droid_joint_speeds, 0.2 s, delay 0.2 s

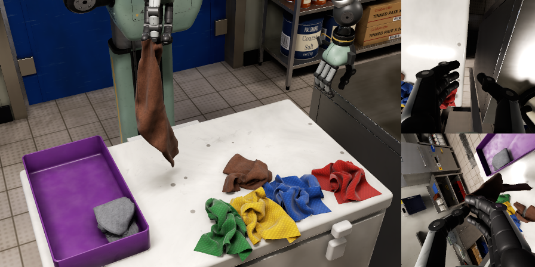R joints 158 17 -126 107 -78 12 12, 588 -191 1298, 65 -35 -67, -59 32 -74, 0, tips 0 -6 143, 23 3 144, 0 11 147, -23 3 145. L joints 128 46 -135 93 -73 24 41, 555 369 1002, 0 1 -100, 0 100 1, 34, tips 0 26 145, 23 -25 147, 0 -25 147, -23 -25 147. Torso joints 716. Base. Camera 1524 -527 1780, -72 34 -60, 43 90 0

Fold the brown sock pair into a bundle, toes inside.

[0.00, 0.00, 0.00, 0.00, 0.00, 0.00, 0.00, 1.00, 0.000, 0.000, 0.000, 0.000, 0.000, 0.000, 0.000, 0.000, 0.000, 0.000, 0.000, 0.000, 0.00, 0.00, 0.00, 0.00, 0.00, 0.00, 0.00, 0.73, 0.000, 0.000, 0.000, 0.000, 0.000, 0.000, 0.000, 0.000, 0.000, 0.000, 0.000, 0.000, 0.000, 0.000, 0.000, 0.00]
